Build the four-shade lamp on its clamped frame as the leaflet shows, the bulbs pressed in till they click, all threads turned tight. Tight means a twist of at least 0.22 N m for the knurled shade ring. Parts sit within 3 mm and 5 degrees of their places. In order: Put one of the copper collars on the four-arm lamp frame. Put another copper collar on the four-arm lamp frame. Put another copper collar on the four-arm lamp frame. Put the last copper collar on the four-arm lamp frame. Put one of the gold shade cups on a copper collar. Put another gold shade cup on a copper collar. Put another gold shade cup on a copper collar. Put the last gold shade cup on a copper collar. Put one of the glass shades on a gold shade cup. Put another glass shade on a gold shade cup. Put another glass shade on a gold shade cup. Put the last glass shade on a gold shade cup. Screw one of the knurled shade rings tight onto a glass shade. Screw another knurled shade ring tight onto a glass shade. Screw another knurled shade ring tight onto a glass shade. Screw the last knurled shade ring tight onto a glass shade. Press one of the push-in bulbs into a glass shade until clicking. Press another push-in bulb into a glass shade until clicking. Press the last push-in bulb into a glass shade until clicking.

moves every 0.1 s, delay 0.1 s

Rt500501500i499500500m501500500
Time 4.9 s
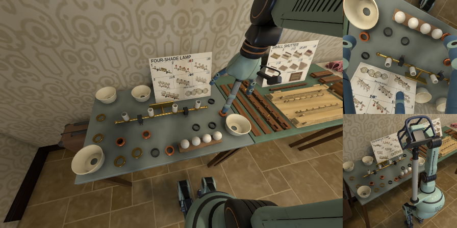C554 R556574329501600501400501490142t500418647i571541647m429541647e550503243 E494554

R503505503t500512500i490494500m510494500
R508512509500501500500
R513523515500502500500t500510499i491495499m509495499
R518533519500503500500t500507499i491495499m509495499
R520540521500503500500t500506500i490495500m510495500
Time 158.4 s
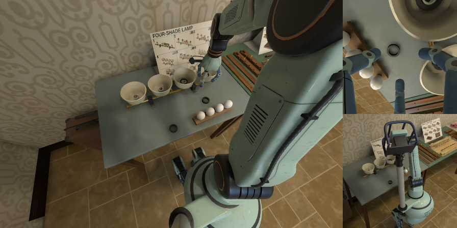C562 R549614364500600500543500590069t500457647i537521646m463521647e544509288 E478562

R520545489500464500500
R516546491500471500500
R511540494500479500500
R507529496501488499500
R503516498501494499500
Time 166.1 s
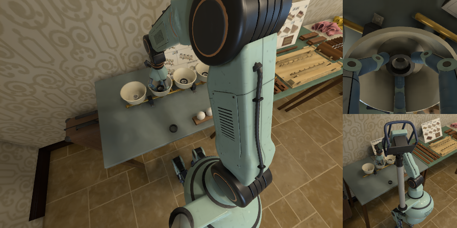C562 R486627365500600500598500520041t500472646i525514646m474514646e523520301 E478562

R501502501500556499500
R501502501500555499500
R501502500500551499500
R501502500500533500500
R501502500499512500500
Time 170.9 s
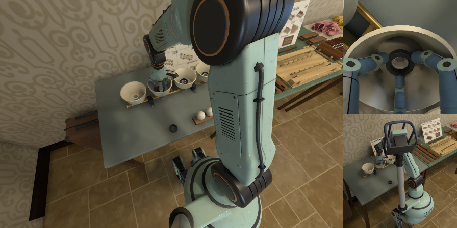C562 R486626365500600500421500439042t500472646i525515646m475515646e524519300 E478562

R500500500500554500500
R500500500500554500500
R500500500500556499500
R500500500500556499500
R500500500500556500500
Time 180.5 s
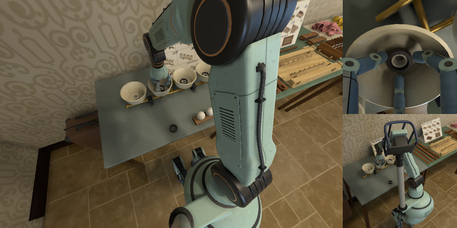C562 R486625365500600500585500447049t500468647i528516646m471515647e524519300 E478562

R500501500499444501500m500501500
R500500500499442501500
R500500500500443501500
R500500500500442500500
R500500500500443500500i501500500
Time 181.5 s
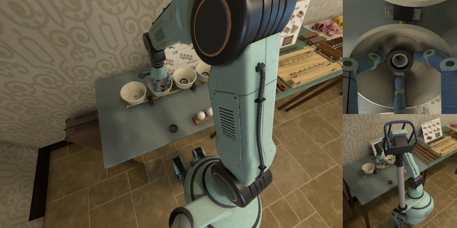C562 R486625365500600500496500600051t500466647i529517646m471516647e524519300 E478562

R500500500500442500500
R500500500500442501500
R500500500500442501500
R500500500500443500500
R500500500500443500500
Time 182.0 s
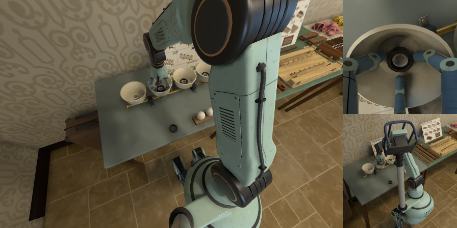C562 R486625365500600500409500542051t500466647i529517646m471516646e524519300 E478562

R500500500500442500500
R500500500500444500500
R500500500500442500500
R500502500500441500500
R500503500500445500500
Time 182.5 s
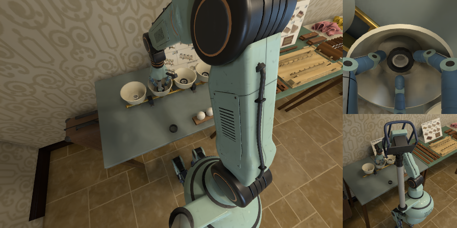C562 R486625365500600500422500437051t500466647i529517646m471516646e524519300 E478562

R500505499500456501500
R500505499500468501500
R500504500500483500500
Ri502501501
Rm498501500
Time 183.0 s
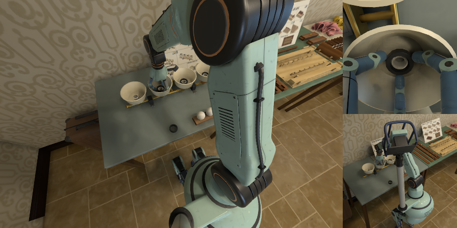C562 R486627365500600500473500404048t500467647i527516646m472516646e523520300 E478562

Ri503502502
Rt500505500i497498501m503498501
R500503500i496498500
Rt500505500i495497499m499500500
Rt500504499i495497498m505497498
R500501500500505500500t500511496i486492494m514492494
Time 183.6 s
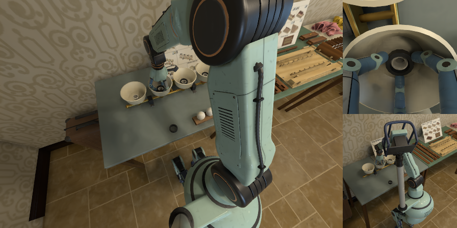C562 R486627365500600501473500404044t500470647i526515647m473515647e523520301 E478562

R500501500500525500500t500517493i478487490m523487490
R500501500500547500500t500519492i476486488m524486488
R500500501499556500500
R500500501499557500500
R500500501500558500500
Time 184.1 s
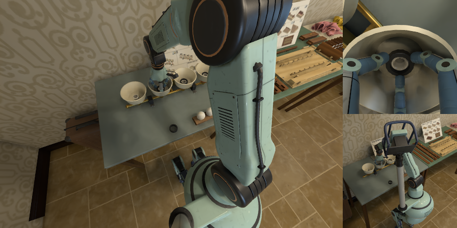C562 R486627365500600500418500443041t500472646i525514646m475515646e523520301 E478562

R500500500500558500500
R500500501500557500500
R500500501500558499500
R500500501500557499500
R501500501500558500500
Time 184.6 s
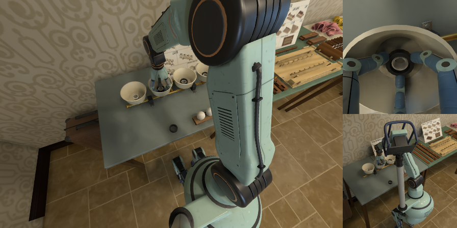C562 R486627365501600500412501548041t500471646i525514646m475515646e523520301 E478562

R501500500500558500500
R501500500500558500500
R501501501500557499500
R501501500500558499500
R501501500500558499500i476488488m521486489
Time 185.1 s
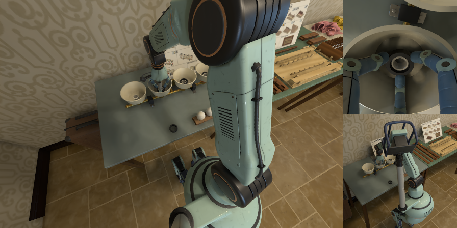C562 R486627365500600500504500600041t500471646i525514646m476515646e523520301 E478562

R501501500500557499500
R501501500500558499500
R501501500500557499500
R501501500500558499500
R500501500500556499500
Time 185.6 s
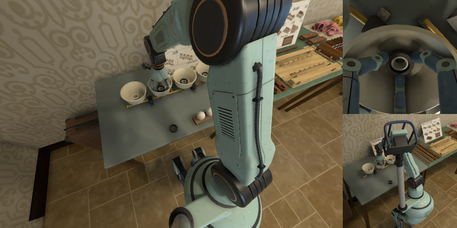C562 R486628365499600500591500542041t500471646i525514646m475514646e523520301 E478562

R500500500499546499500
R500500500499535499500i475490488m520485489
R501501500500521499500i473494488m518480489
Ri471497488m516477488
R500500501500503500500i470499488
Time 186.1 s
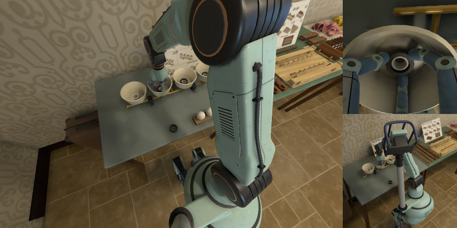C562 R486628365500600500598500481041t500472646i528508646m479519646e523520301 E478562

Ri469500488m515476488
Rt500514495i477496491m515484492
R501495500t500505498i492499498m505494498
R501487499500501500500t500499500i501500500m500501500
R502471496500494500500t500497500i503501500m498502500
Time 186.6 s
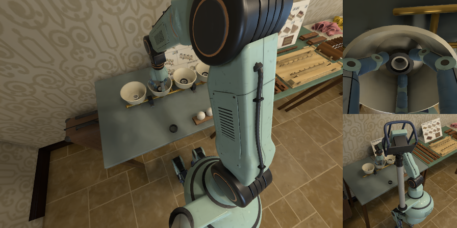C562 R486627365500600500598500480042t500471646i528509647m477519647e524520300 E478562

R503460489499484500500t500492500i508504500m494504500
R506464480499469500500t500486500i512510500m486505500
R509476473500458500500t500489500i508510500m487503500
R511487470500453500500m491501500
R511496469499451500500i501504500
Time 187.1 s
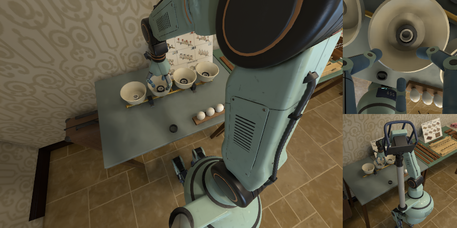C562 R489610355500600501595500532066t500458646i537518647m466522646e530511289 E478562

R511500469499450500500m498499500
R510502469499450500500
R510507470499450500500
R511513469499450500500
R511522469499450500500
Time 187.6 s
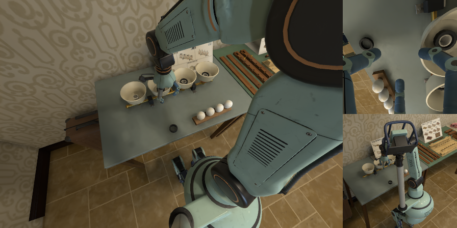C562 R495612338500600500528500596069t500457646i537521647m463521646e536505277 E478562

R511528469500451500500
R511532469500450500500
R511532469499449501500
R511532469499450500500
R511531469500452500500
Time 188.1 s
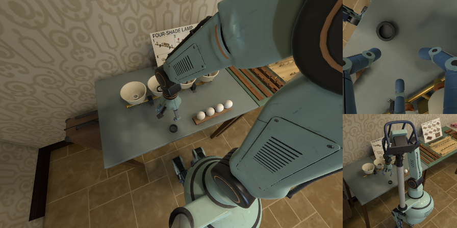C562 R501628320500600500437500578069t500457646i537521647m463521646e539504273 E478562

R508527475500462500500
R506522482499472500500
R503513491499484500500
hold
hold
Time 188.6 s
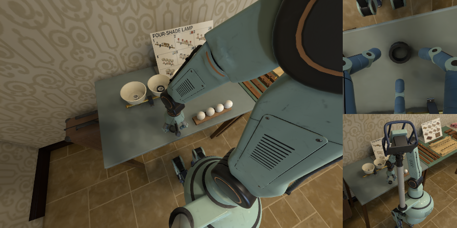C562 R504640310501600500406501534069t500457646i537521647m463521646e536505275 E478562

hold
hold
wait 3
R500510501t500505500i496498500m504498500
R500519501500500501500
R500521500i496498500m504498500
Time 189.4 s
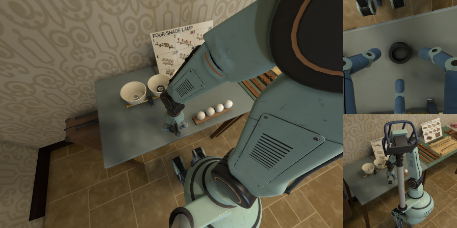C562 R504641311500600500406500534068t500458646i536521647m464521646e535506277 E478562

R500518500t500504500i496498500m504498500
R500512500t500504500i496498500m504498500
R500507500t500504500i496498500m504498500
R500503500t500504500i496497500m504498500
Rt500504500i496497500m504498500
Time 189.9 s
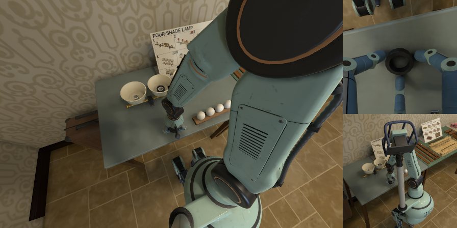C562 R504650311500600500406500534054t500466646i530518647m470518646e530509283 E478562

Rt500504500i496498500m504497500
Rt500504500i495498500m504497500
Rt500504500i495498500m504498500
Rt500502499i497498499m503498499
R500499500t500507497i490494496m510494496
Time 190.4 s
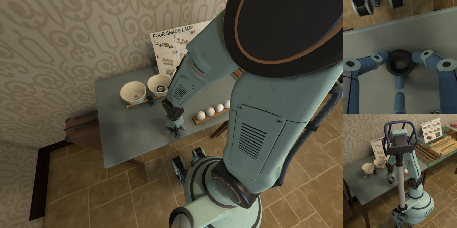C562 R504650311500600500406500534044t500470647i526515647m474515647e530509283 E478562

R499492501500498500500t500512495i484490492m516491492
R496483503500494500500t500514495i482489492m518490492
R487475509500483500500i483490492
R478469516500471500500
R473468520500464500500
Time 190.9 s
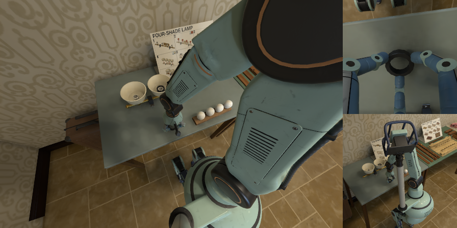C562 R501643313500600500402500522041t500471646i525514646m475514646e533507279 E478562

R470467522500460500500
R469468523500459501500
R470468523500459501500
R469467523500458500500
R469467523500457500500
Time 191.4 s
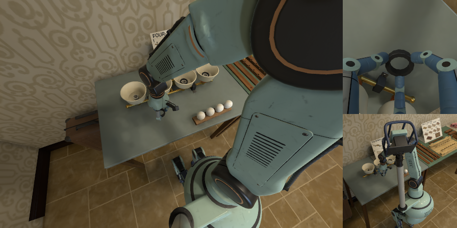C562 R486625325500600500413500450041t500471646i525514646m475514646e533506278 E478562

R469469523500458501500
R468471524500457501500
R467479524500456500500
R466490525500455500500
R466500526500454501500
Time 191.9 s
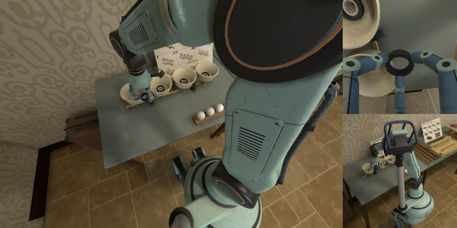C562 R468608338500600500478500403041t500471646i524514646m475514646e525510284 E478562

R468508524500455501500
R472522520500461501500
R478533516500470501500
R486533511501481501500
R493526506501490501500
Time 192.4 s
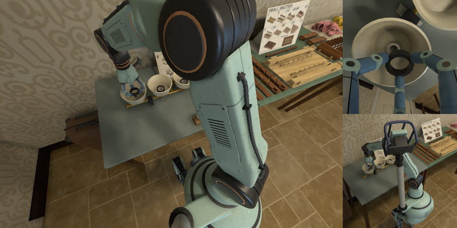C562 R452616350501600499551498414041t500471646i524514646m475514646e511522296 E478562

R498514501501496501500
hold
hold
hold
R501504500
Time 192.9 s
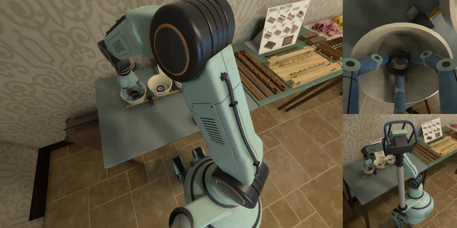C562 R450623352500600500559500419041t500471646i524514646m475514646e508525298 E478562

R502508499
R501508499
R500507500500504500500
R500504500500523500500i484489492m517491493
R500502500500544500500
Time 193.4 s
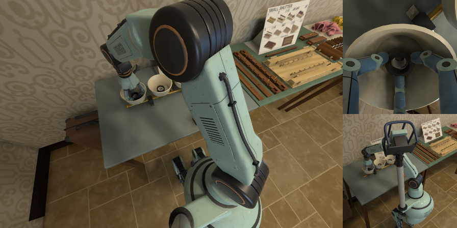C562 R451626351500600500557500418041t500471646i524514646m475514646e508526298 E478562

R500502500500553500500
R500502500500555499500
R500502500500556499500
R500502500500556500500
R500502500500556500500
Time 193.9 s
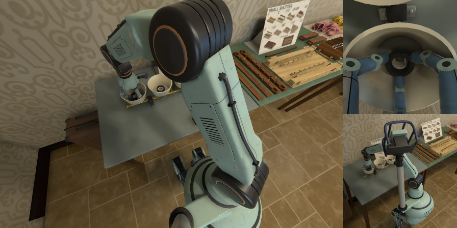C562 R451626351500600501467501405041t500471646i525514646m476515646e508526298 E478562

R499502500499556500500
R499502500499555500500
R500502500500556499500i483491493m515490493
R499502500500555499500
R499502501500554500500
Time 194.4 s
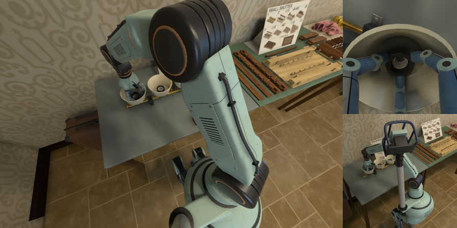C562 R450626351500600501402500482041t500471646i525513646m476514646e507526298 E478562

R500502501500556500500
R500502501500556500500
R499502501500554500500
R499502501500556500500
R500502501500556500500
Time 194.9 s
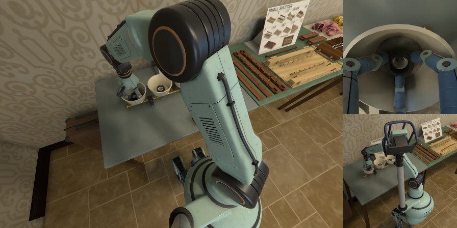C562 R450627352500600500434500575041t500471646i525513646m476514646e507526299 E478562

R500502501500556500500
R500502501500555500500
R500502501500554499500
R500502501500556499500
R500502501501555499500
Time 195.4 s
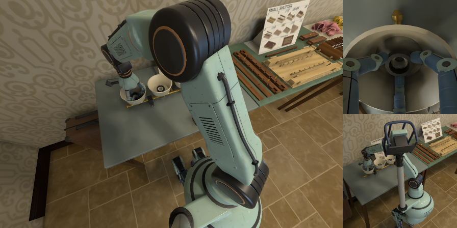C562 R450627352500600500533500594041t500471646i525513646m475513646e507526299 E478562

R501502501501555500500
R501502501500556500500
R500502500500556499500
R500502500500556499500
R501502500500556499500
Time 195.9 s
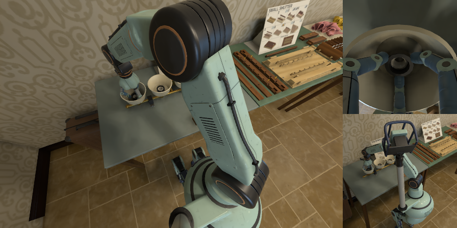C562 R451627352500600500598500519041t500471646i524514646m475514646e508526299 E478562

R501502500500551499500
R500502500500532499500
R500502501500512500500
hold
hold
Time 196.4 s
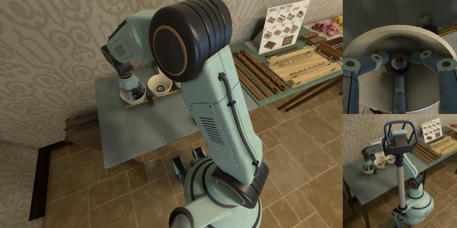C562 R451627351499600500587501450041t500471646i524514646m475514646e508526299 E478562

R500500500t500507498i492495497m509495497
R500498501499498499500t500499500i499500500m501500500
R499494501500488500500t500498500i502501500m498501500
R499491500500476500500t500498500
R500493500500462500500
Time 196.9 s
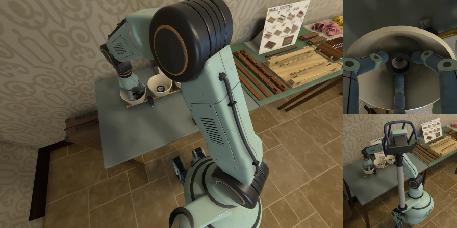C562 R451625351500600500592500462045t500470646i526515646m473515646e508526298 E478562

R500498500500450500500t500499500i502501500m499501500
R500500500500446500500t500499500
R500500500499446501500t500498501i502501501m498502501
R500500500499445501500
R501500500500444500500
